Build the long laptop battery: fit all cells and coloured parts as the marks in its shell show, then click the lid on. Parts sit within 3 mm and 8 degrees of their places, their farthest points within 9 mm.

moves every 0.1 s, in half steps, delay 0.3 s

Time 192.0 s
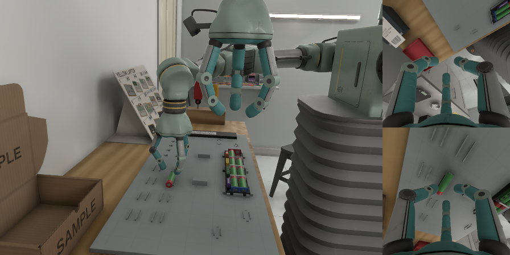C516 R491574431500600501599500490037t500473647i523513647m477513647e539505483 L518517358500600500515500599036t500527647i522487646m477487646e576465318

hold
hold
R504498503
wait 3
R503510505498500500500
R503524505
R503536505
R503538505
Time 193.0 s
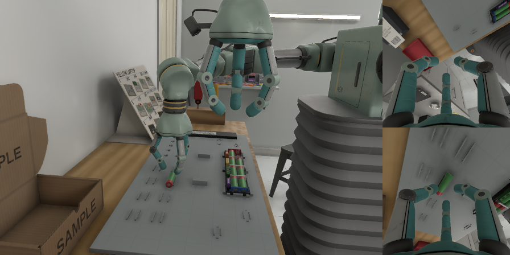C516 R491574431500600500599500490037t500473647i523513647m477513647e539506483 L518517358500600500515500599036t500527647i522487646m477487646e576465318

R504534503
R504524503
R504512503
R504504503
hold
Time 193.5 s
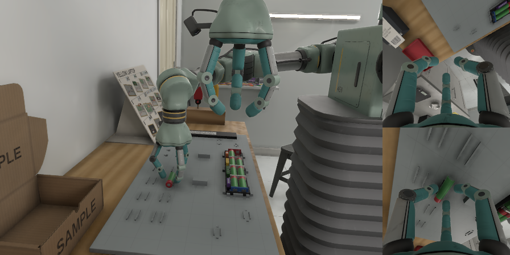C516 R491582432500600500599500490037t500473647i523513647m477513647e540511482 L518517358500600500515500599036t500527647i522487646m477487646e576465318

hold
Rt500505500i495497500m504498500
R502498502
Rt500505500m504498500
Rt500505500i494497499m504497500
Rt500503500i498498499m502499500
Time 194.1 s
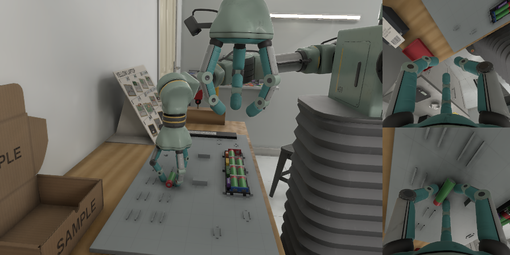C516 R491583432500600500599500490033t500476647i522513647m479512647e540511482 L518517358500600500515500599036t500527647i522487646m477487646e576465318

Rt500504498i493496497m505497497
Rt500508495i489493494m510493494
Rt500512494i486491492m513491492
Ri491491494m510491494
Rt500512495i495491496m506491496
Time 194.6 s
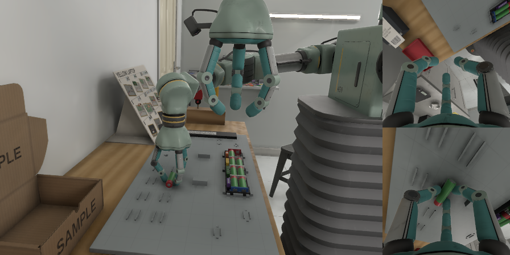C516 R491583432500600500599500490023t500480647i516511646m484511646e540511482 L518517358500600500515500599036t500527647i522487646m477487646e576465318

Ri497490497m504491497
Ri498490497m503490497
R501494504
R501492504
R501482504i499489497m502489497
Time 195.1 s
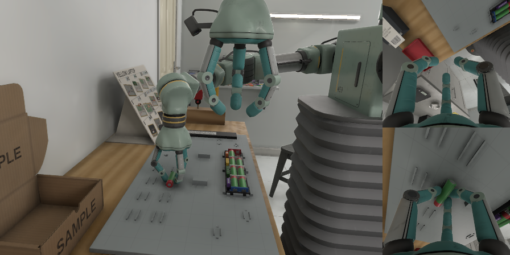C516 R491583432500600500599500490016t500481646i510510644m490510644e540512482 L519517358500600500515500599036t500527647i522487646m477487646e576465318

R502470502
R506454501t500511495i493493495m507493495
R508442503500498500500
R513442508500488502500 L504496501
R522456516500472502500
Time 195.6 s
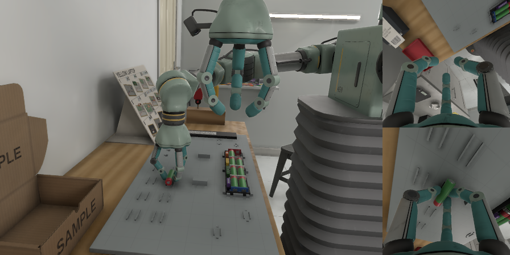C516 R491580432500600500599500490015t500480646i510508643m490508643e539509483 L518517358500600499515500599036t500527647i522487646m477487646e576465318

R534476528500450502500
R545490542500426500500
R558496553502408502500
R565498558502396502500
R569498559504392503500
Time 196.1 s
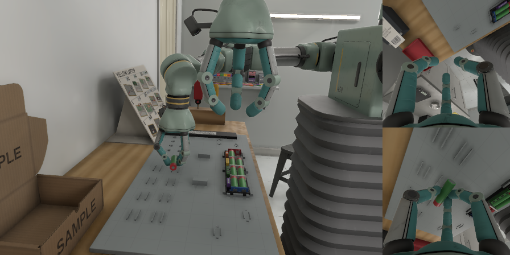C516 R495571435499600500599501511013t500480646i507508642m492508642e538502493 L518517358500600500515500599036t500527647i522487646m477487646e576465318

R569496561504390503500
R569498561504388503500
R569498561504388503500
R569498561506388501500e515480566
R569498561508390501500
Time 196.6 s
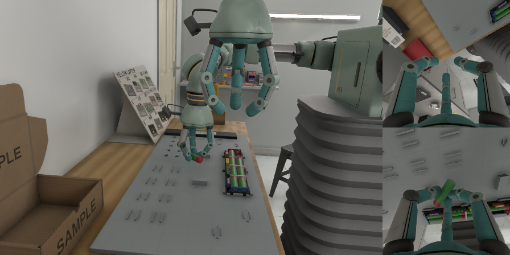C516 R508571448496600500560502580013t500480646i507508642m492508642e539496512 L518517358500600500515500599036t500527647i522487646m477487646e576465318

R569498561508390501500
R569498561508390501500
R567498558508388501500
R567498558508388501500
R567502558510390502500
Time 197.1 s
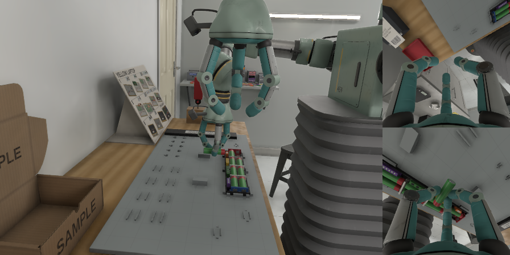C516 R523571461494600501478498597013t500480646i507508642m492508642e543490527 L518517358500600500515500599036t500527647i522487646m477487646e576465318

R567504560510392502500
R561508555510402502500
R553512546508418501500
R539514533506440501500
R523508520504462501500
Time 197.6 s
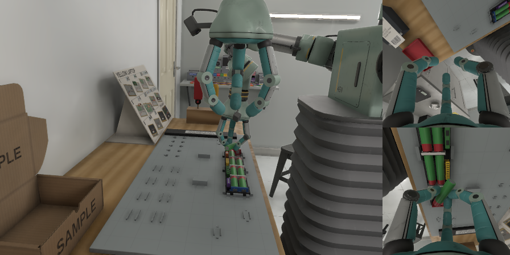C516 R538572474491600501412491546013t500480646i507508642m492508642e548482537 L518517358500600500515500599036t500527647i522487646m477487646e576466318

R512504510502482498500
hold
hold
hold
hold
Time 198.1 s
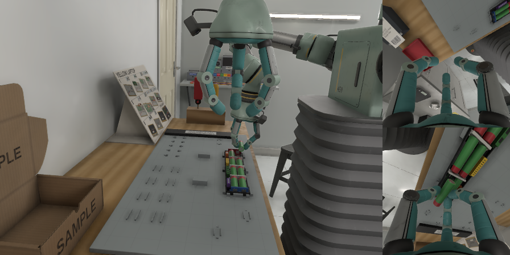C516 R544574480490599501401490511013t500480646i507508642m492508642e550481540 L518517358500600500515500599036t500527647i522487646m477487646e576466318

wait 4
R502498502
hold
hold
R500506498500498502500
R499514496502496502500
R499520496
R500520498
R502518500
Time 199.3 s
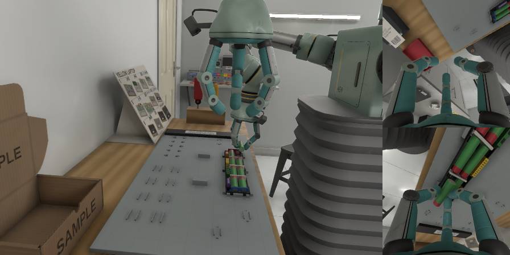C516 R544575479490599501401490510013t500480646i507508642m492508642e549482539 L518516358500600500515500599036t500527647i522487646m477487646e576466318

R502514500
R502510500
R502506500
hold
hold
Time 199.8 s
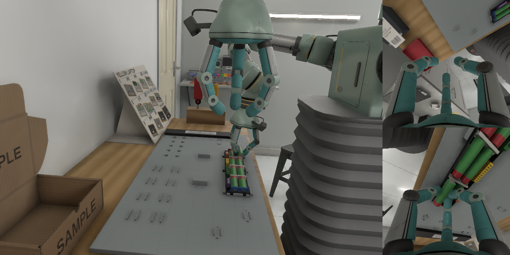C516 R543580479490599502401489509013t500480646i507508642m492508642e548485537 L518517358500600500515500599036t500527647i522487646m477487646e576466318

hold
Ri496494497m504494497
Rt500508497i500496500m499497500
Rt500500499i509501503m491501503
Rt500495500i514505504m486505504
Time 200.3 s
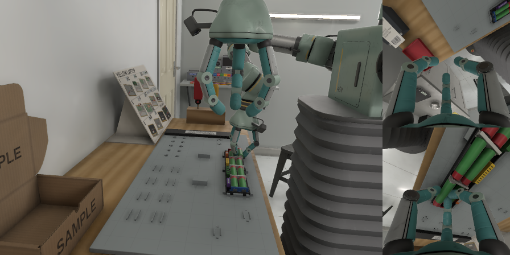C516 R543581479490599502401489509013t500480646i507508642m492508642e548486537 L518517358500600500515500599036t500527647i522487646m477487646e576466318

Rt500494500i515505504m485504504
Rt500495500i514505503m487505503
Rt500498500i511505502m490505502
Ri509505502m492505502
Ri507505502m494505502
